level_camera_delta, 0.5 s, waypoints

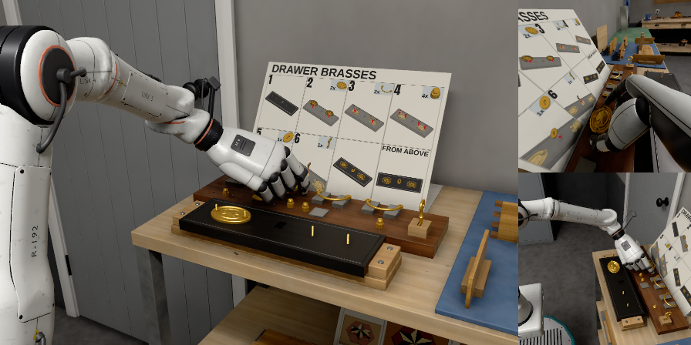R 29 426 1004, 30 80 52, 87 0 -50, 57, tips 21 13 176, 21 120 178, 9 62 105, -14 57 94, -30 55 85. Base. Camera 471, -1 37 93, 100 3 0

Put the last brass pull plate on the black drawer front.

R500499500500500500491t500504500i500495500m500500500r500500500l500500500 B500500500
